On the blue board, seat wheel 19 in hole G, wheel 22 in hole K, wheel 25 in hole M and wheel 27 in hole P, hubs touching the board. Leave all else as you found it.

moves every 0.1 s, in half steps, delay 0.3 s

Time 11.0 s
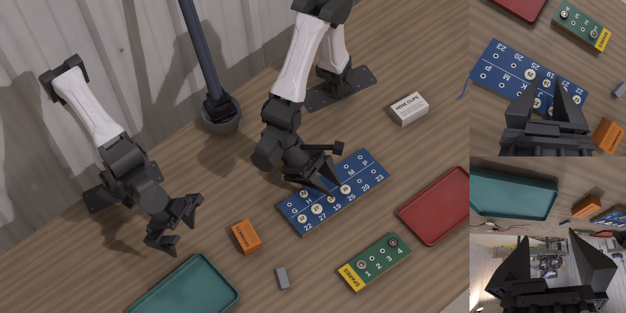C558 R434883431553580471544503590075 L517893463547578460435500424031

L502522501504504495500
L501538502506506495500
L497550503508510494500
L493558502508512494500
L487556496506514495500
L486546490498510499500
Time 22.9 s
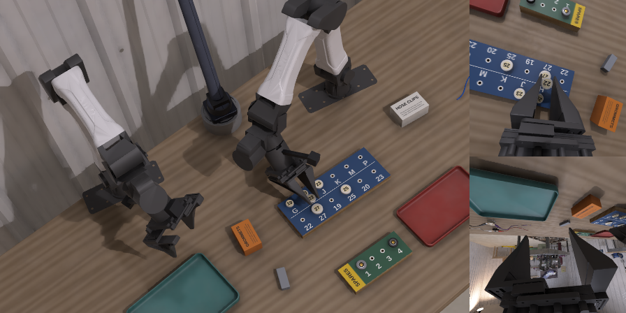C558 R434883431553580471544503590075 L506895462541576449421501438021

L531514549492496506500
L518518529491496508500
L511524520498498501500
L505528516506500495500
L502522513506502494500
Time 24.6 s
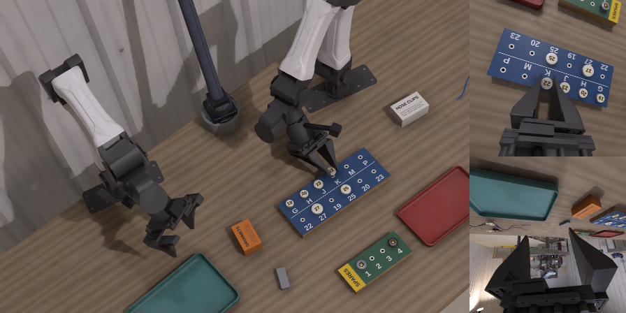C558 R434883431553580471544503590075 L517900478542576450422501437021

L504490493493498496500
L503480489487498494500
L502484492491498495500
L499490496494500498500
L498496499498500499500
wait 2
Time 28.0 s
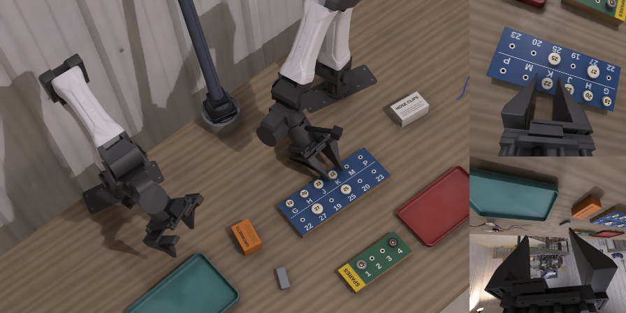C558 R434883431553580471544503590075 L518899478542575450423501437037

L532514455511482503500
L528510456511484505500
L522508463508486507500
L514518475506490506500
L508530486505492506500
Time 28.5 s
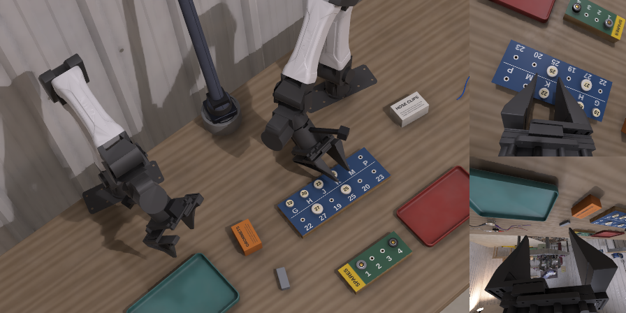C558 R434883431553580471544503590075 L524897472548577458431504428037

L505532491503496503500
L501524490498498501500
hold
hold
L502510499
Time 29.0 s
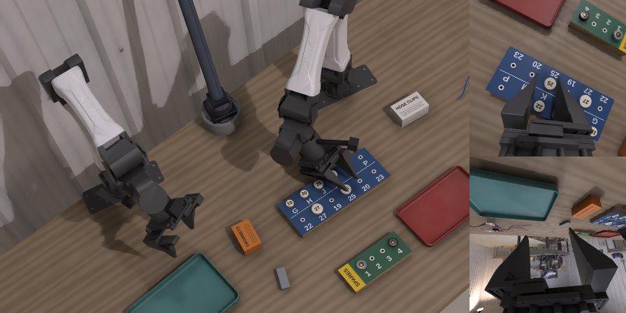C558 R434883431553580471544503590075 L527900469549579463435505424037

hold
L503512503
L502522507
L500532508
L495534503500498500500
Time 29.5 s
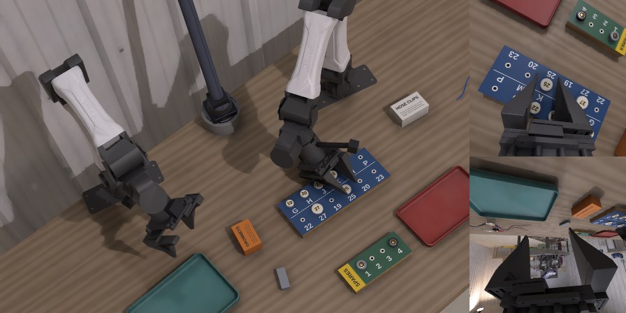C558 R434883431553580471544503590075 L526900468548578460435502424037

L493530496498498501500
L495522496498498501500
L499514504501500498500
L502512509503502497500
hold
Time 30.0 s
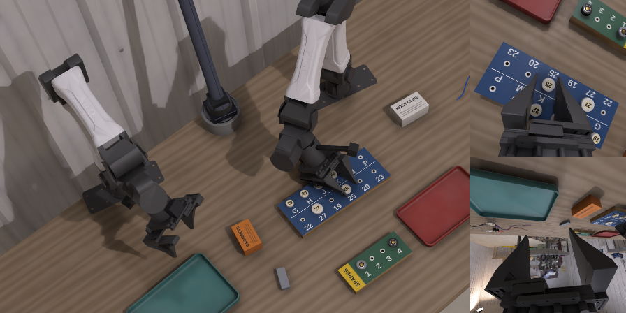C558 R434883431553580471544503590075 L526904468548578461435502424037

hold
L502510509505500497484
hold
hold
hold
hold
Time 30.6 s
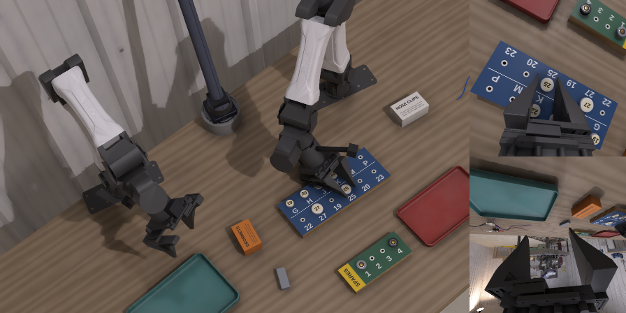C558 R434883431553580471544503590075 L525904468548578460434502424024

L503510509505500497496
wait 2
L499494502500500500500
L497476497495498503500
L497466495493498502500
L497456495
L502446494
L505442497496498501500
L508454515501500498500
L506470535505504497500
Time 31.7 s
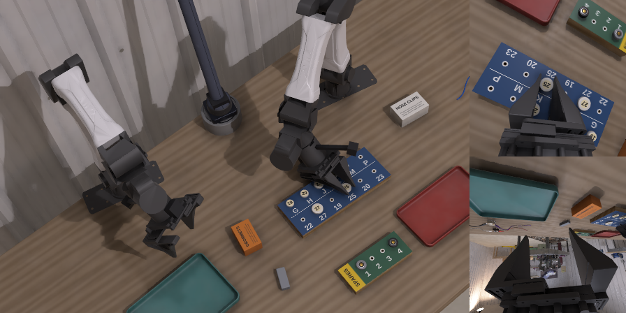C558 R434883431553580471544503590075 L526901468548578460435501424024

L503488557506506500500
L503500574503508505500
L507510586501506504500
L510512583496504505500
L504514556489500507500
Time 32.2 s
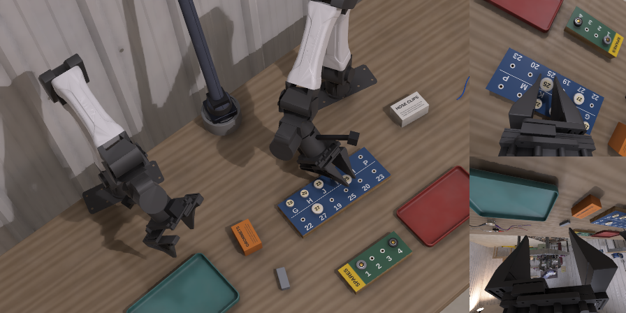C558 R434883431553580471544503590075 L526895474546578457432500426024

L497516530486498510500
L501522517494498505500
L505524512505500497500
L505518510
hold
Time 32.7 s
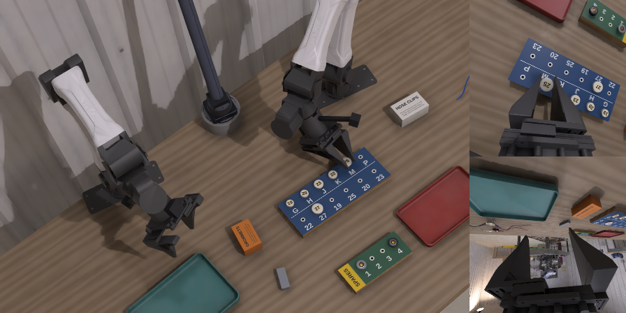C558 R434883431553580471544503590075 L527898483544578455431497428024

L504512507506502495500
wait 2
L503516511509500498500
L502518513512500502500
L503516511510500501500
L502510507506500500500
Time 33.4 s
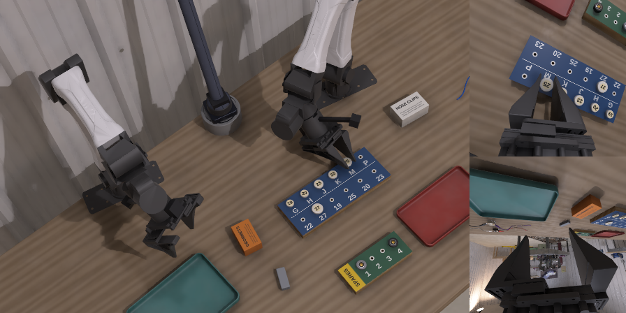C558 R434883431553580471544503590075 L527899483544578456431498428024

L501506502502500499500
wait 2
L501504498
L499504496500500500500
L501508498502500499500
L502510501506500495500
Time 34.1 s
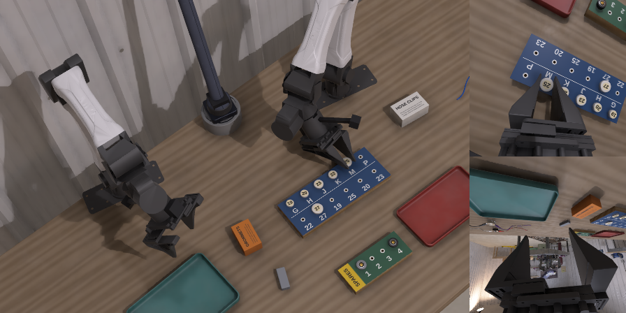C558 R434883431553580471544503590075 L527900484544579458431500428024

L503514503508500494500
L503516503
L503514505504500495500
L503512505498500493500
L503514503495500494500
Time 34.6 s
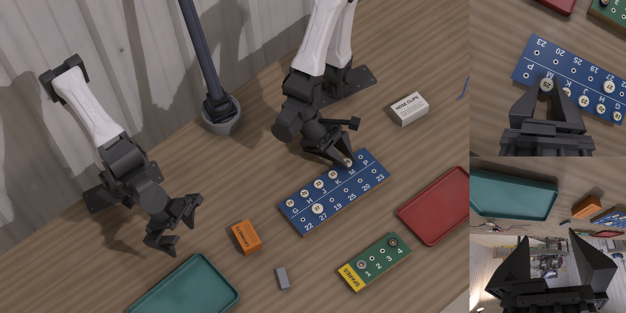C558 R434883431553580471544503590075 L527902484546579460431503428024

L503516503494498494500
hold
hold
hold
hold
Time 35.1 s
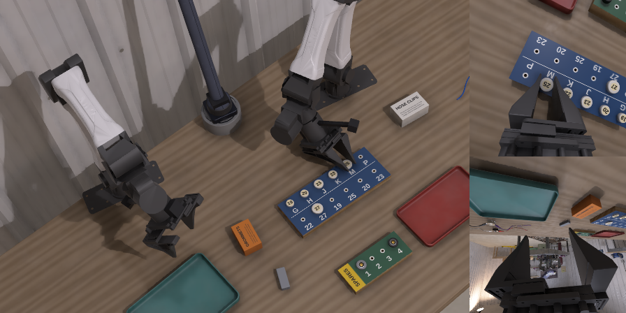C558 R434883431553580471544503590075 L527904484547578459431503428024

L505504504499498498511
hold
hold
hold
hold
hold
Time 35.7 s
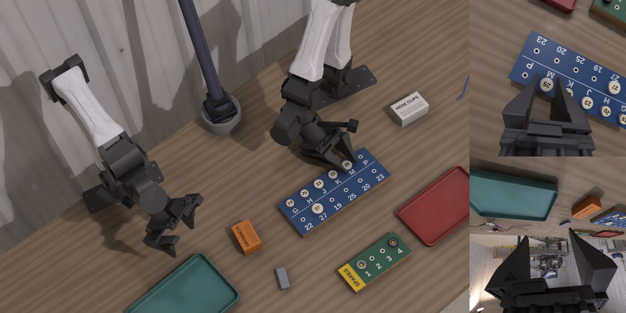C558 R434883431553580471544503590075 L527904484547578458431503428035

L503476497496498501500
L502454494495498503504
L502450499504498499500
L495456494511500497500
L480472469510500501500
L463488443507502504500
L447502421508502509500
L430508406509502511500
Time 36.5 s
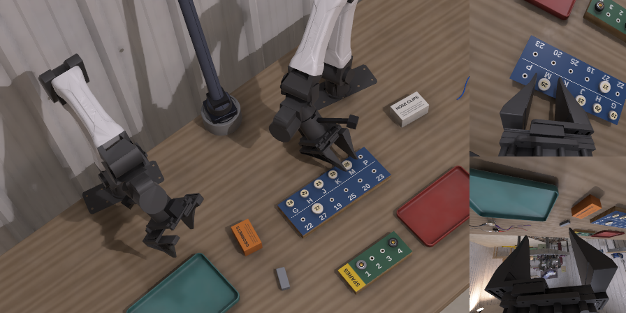C558 R434883431553580471544503590075 L526897482547578458431502427039

L421510396510502514500
L420514398512502514500
L435516418515502511500
L454518444519502508500
L469524463515502505500
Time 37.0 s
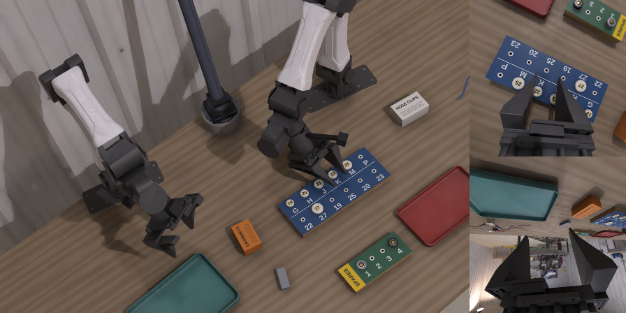C558 R434883431553580471544503590075 L515897466544581461431502428039

L478528477509502505500
L490530486506500502500
L499528496502500499500
L501520496
hold
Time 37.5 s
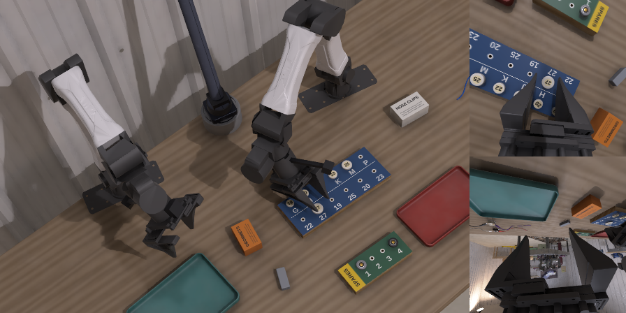C558 R434883431553580471544503590075 L508899457541584465431503428039

hold
hold
L505524506
L503532509
L499536504500500500500
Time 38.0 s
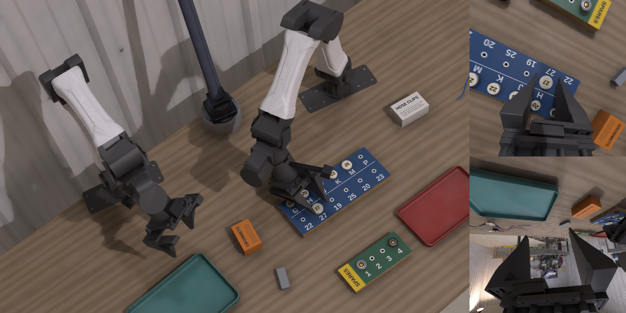C558 R434883431553580471544503590075 L508900456540584464431502428039

L497534497498500501500
L499528498500500500500
L503520503502500499500
L506516508505500497500
L507514511506500495500
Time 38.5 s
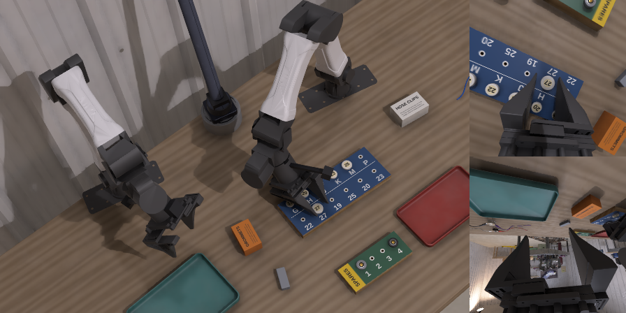C558 R434883431553580471544503590075 L508903457540584464431502428039

hold
hold
L507514511506500495484
hold
hold
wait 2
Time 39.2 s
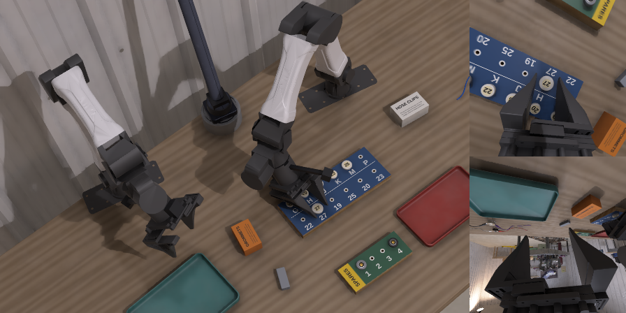C558 R434883431553580471544503590075 L508904457540584463431501428026

L508514509506500495496
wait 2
L501492502500500500500
L499472498495500503500
L497462495
L497452495
L500440494495498503500
L506436495
L511442505498496501500
L518454518500492500500
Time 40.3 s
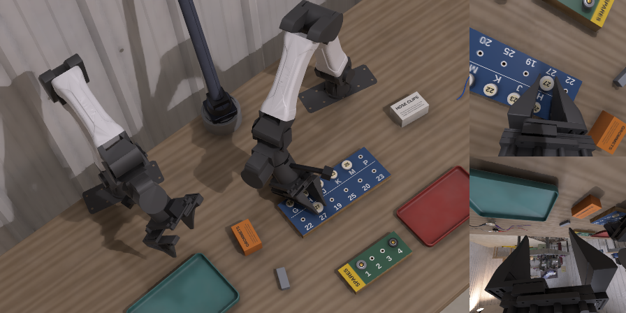C558 R434883431553580471544503590075 L508901456540584463431501428026

L528470532501486498500
L540482541499480498500
L553488554496472499500
L563494567494464498500
L571500582498456501500
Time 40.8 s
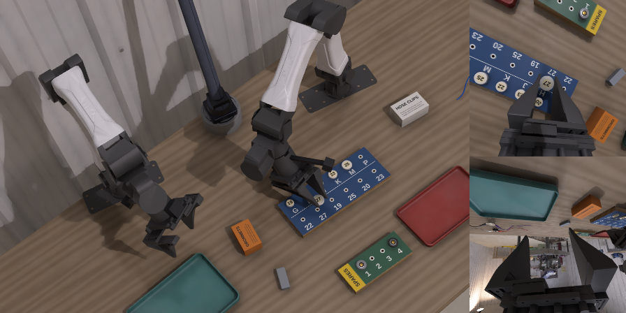C558 R434883431553580471544503590075 L510895459541584465433501426026

L569504588498452506500
L567502587498452506500
L566500585496452507500
L562500584496452507500
L559502583498452508500
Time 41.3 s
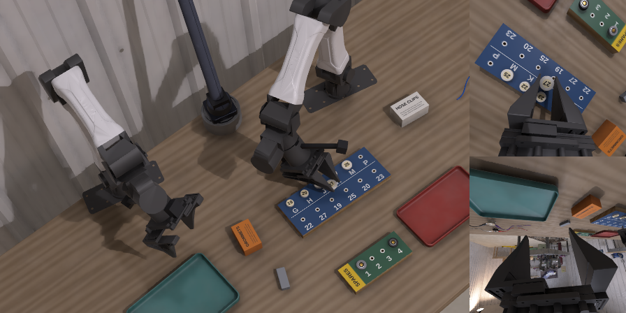C558 R434883431553580471544503590075 L521896472547585474452500412026

L559502583498454506500
L559502583498454506500
L553504579499458504500
L544506570499462504500
L526520544496472507500
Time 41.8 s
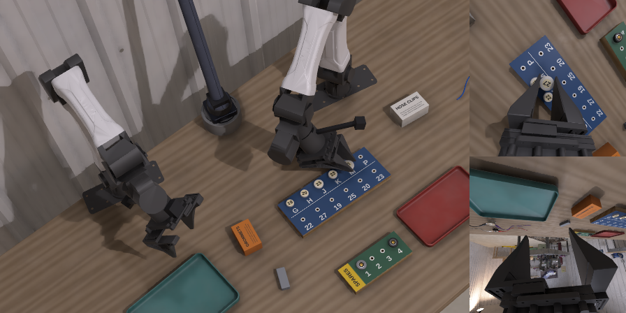C558 R434883431553580471544503590075 L531896483550585484473498404026

L513532519492480506500
L510532509497490503500
L508524509505496497500
L508518509
hold
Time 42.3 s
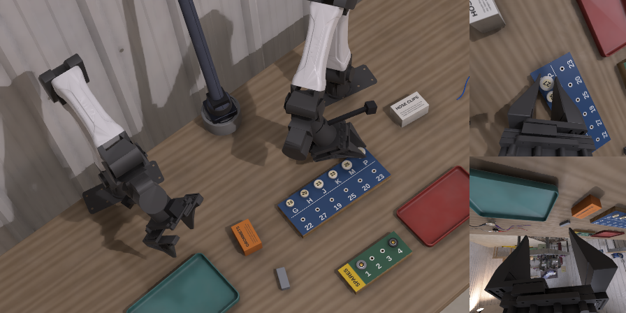C558 R434883431553580471544503590075 L537899491551585491488497401026

hold
L506506506505500497500
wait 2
L501504511506500502500
L497502516509500505500
L497500511506500502500
L499498504502500501500
hold
